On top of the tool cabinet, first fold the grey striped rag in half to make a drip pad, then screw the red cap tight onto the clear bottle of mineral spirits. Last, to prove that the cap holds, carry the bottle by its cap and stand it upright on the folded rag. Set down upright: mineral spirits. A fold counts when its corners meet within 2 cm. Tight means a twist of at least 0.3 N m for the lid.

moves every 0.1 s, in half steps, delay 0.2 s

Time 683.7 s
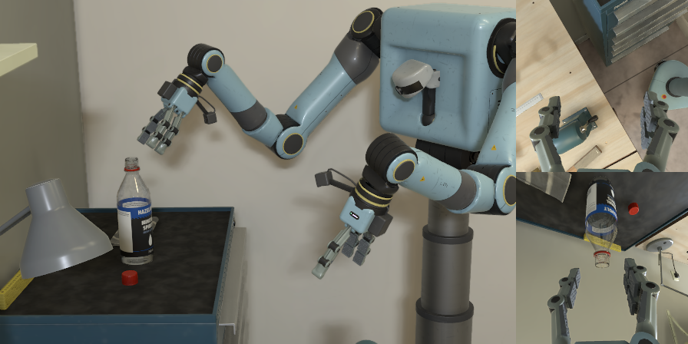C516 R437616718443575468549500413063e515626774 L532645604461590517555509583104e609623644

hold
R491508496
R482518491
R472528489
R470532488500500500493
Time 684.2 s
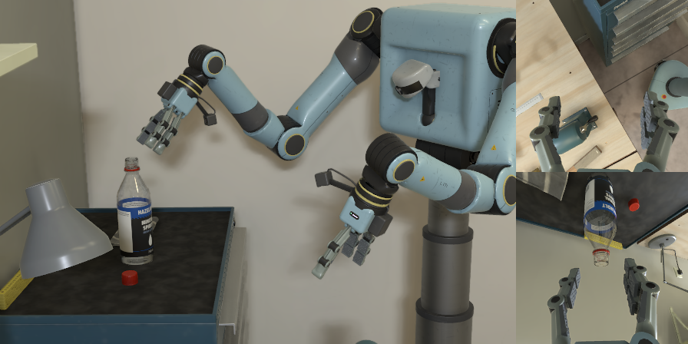C516 R436617717441574468548500412063e515627773 L532645604461590517555509583104e609623644

R472530487
R476526488500500502487
R480522489
R486520492
R493512496
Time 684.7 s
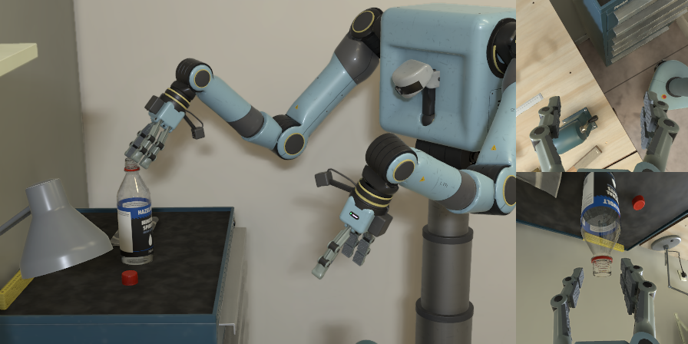C516 R429624714441575468548500412050e515626771 L532645604461590517555509583104e609623644

hold
hold
R502498500500500500474
hold
hold
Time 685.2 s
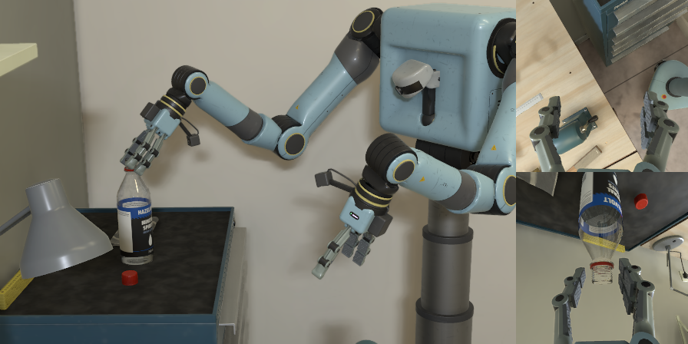C516 R427627713441574468548500412049e515626771 L532645604461590517555509583104e609623644

hold
hold
hold
R500498502500500500492
hold
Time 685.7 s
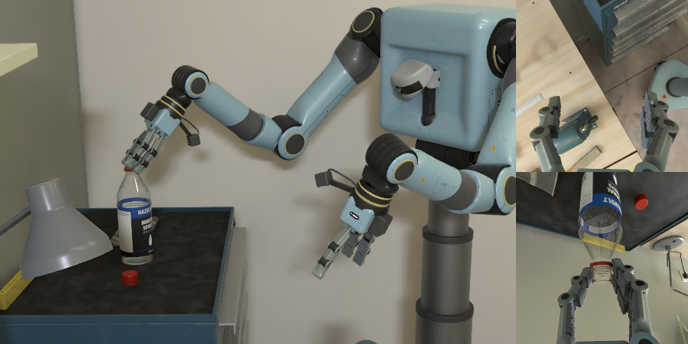C516 R427627713441574468548500412029e515626771 L532645604461590517555509583104e609623644

hold
hold
hold
R503486497 L491496510497514505500
R506472493 L481494518491528512500
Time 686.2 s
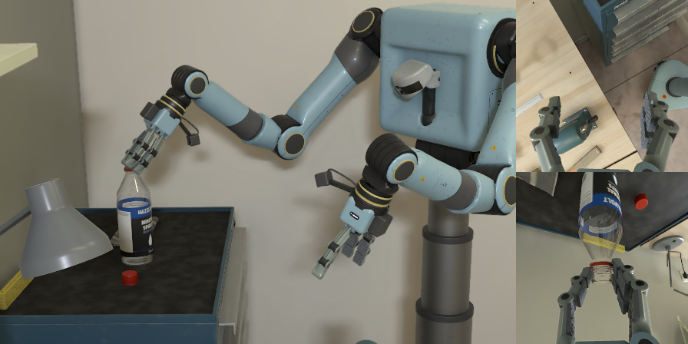C516 R427627713441574468548500412029e515626771 L532645604461590517555509583104e609623644

R509454490 L476492523488534515500
R514446485500498500500 L478492521488534515500
R524444469500494500500 L478490523490534516500
R536452449500488498500 L476490523489536518500
R549474428501482496500 L476490521487534517500
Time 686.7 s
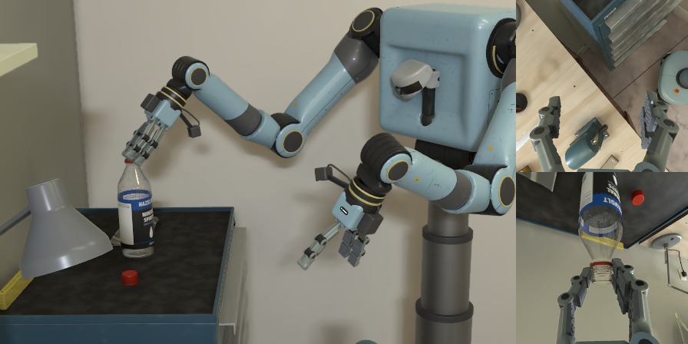C516 R428620711442575469548500412029e514623767 L528644608457588519570520569104e608623646

R559490414503478497500 L476492521485534517500
R563498407503476497500 L478492523485532517500
R566498405501474496500 L478492523487532519500
R566500405499474496500 L478492521487532519500
R565498407501474496500 L476494521485532519500
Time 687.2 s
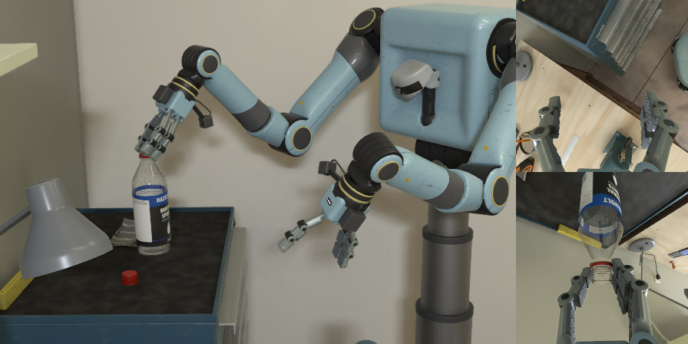C516 R440615693448577462561502420029e519620752 L521642613451584524583537542104e606624648

R562498413501476496500 L476494523483532518500
R558496418500476498500 L476494523483532518500
R551496430498480500500 L478494523485532519500
R542496441498484500500 L476492523484530521500
R532498455499486498500 L478494523482530520500
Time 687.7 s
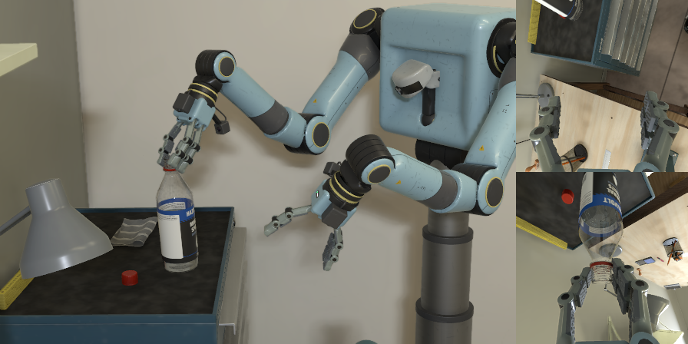C516 R455616670460579453576500435029e528616738 L515641619445579528583555511104e603624651

R525496467500490500500 L476494523482528520500
R514496485500494500500 L476496523482528520500
L478496523480528520500
L478494523480528520500
L476494523480528522500
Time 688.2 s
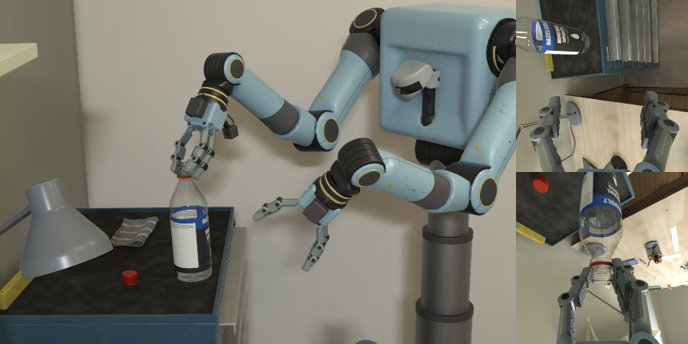C516 R463616658465579449583500444029e532613733 L508639624439573532571568482104e601625653

L476494523480528522500
L478496523480526522500
L478496523480526522500
L478496523480526522500
L478496521480524522500
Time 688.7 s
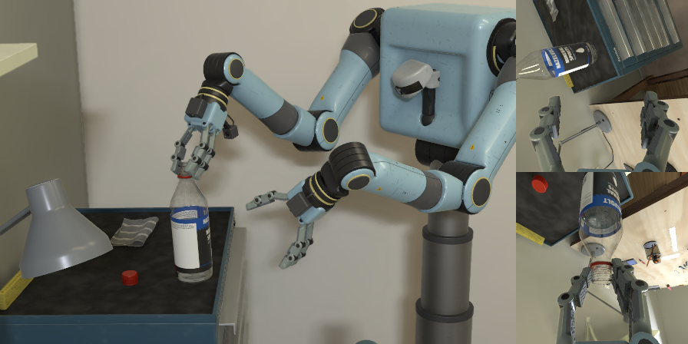C516 R463616658466579449583500444029e531613733 L502638630434567535550573454104e599625657

L476494521478524523500
L478496523478524523500
L478496523478524523500
L478496523478522523500
L478496523478522523500
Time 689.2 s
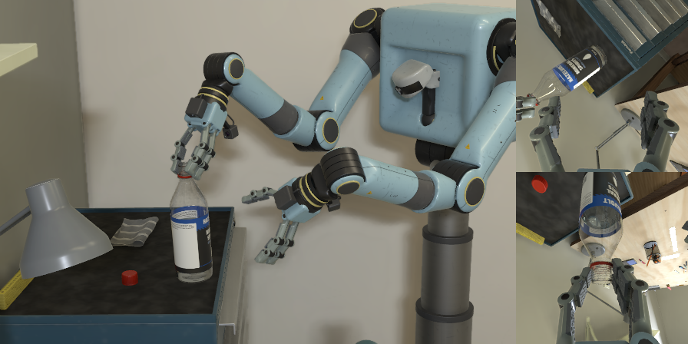C516 R463616659466579449583500444029e531613733 L496638635430560538523569432104e597625660

L478496523478522523500
L478496521475522525500
L476494521475520525500
L478496523475520525500
L478496523475520525500
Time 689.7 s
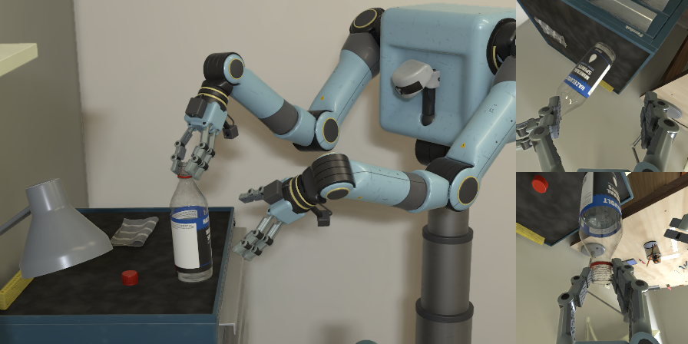C516 R463616659466579449583500444029e531613733 L490637640426554541498558418104e595625663

L478496521475520525500
L476494521475518525500
L478494523475518525500
L478494523475518525500
L478496521475516525500
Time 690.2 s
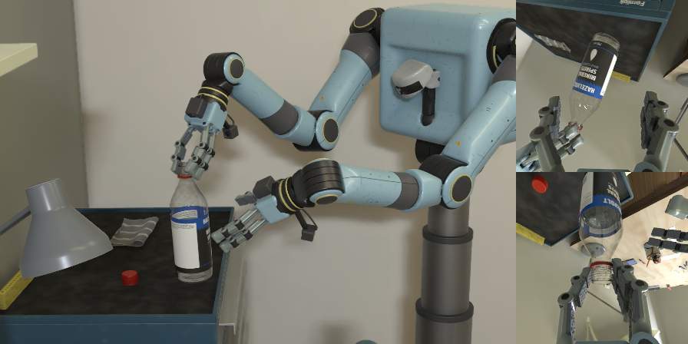C516 R463616659466579449583500444029e531613733 L483637646423546543470533410104e592625665

L478496521475516527500
L480496522475514525500
L486496513483508516500
hold
hold
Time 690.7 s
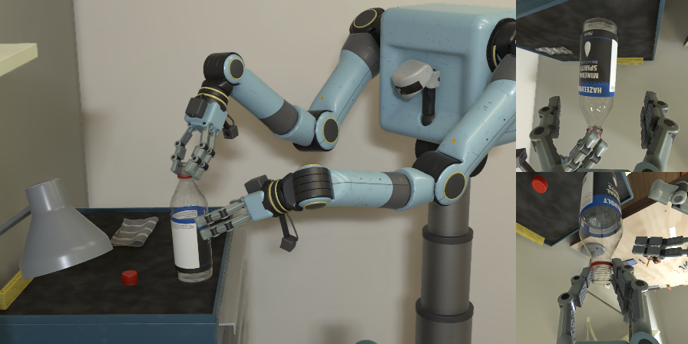C516 R463616659466579449583500444029e531613733 L477636651420538545452504412104e590624668

hold
hold
hold
L503498503
hold
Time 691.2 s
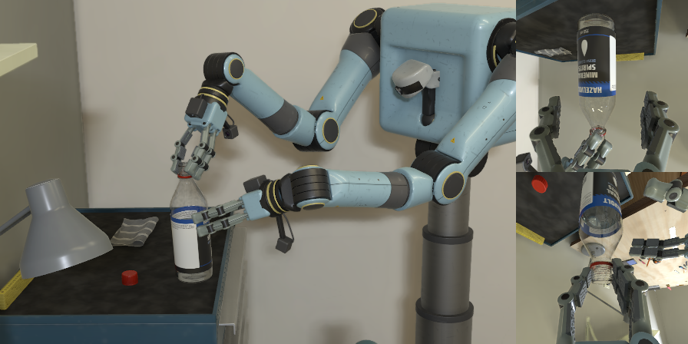C516 R463616659466579449583500444029e531613733 L476636652419537545451500413104e589623668

hold
hold
L491502512502502499500
L478508521505502497500
L465516532507500496500
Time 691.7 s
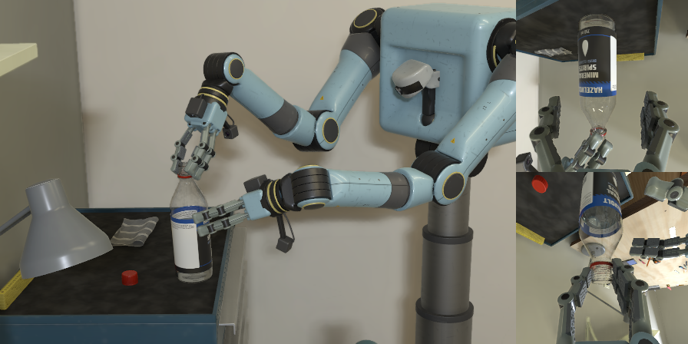C516 R463616659466579449583500444029e531613733 L477636652419538545451500413104e590624669

L458522535505498495500
L456522534
L460518529502500499500
L465516524
L470512519
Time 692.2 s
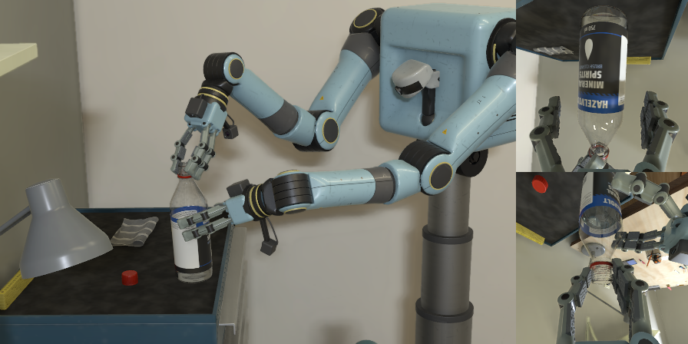C516 R463616659466579449583500444029e531613733 L468640659420538547451506413104e583618670

L482508512
hold
hold
L502498500498500500479
L502498500
